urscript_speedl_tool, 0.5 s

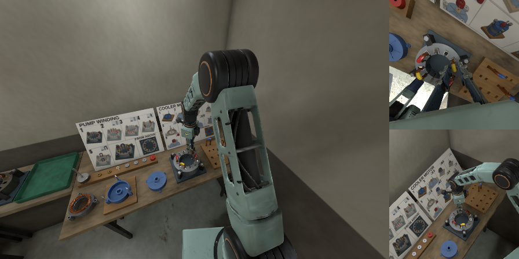R -25 603 509, 0 100 -1, 39 1 92, 24. Base. Camera 696, 0 67 74, 100 0 0

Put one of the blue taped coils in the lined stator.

speedl(in_tool([-0.057, 0.104, -0.037, -0.01, 0.00, -0.59]), a=5)
rq_move(211)
set_base([0.000, 0.000, 0.000])
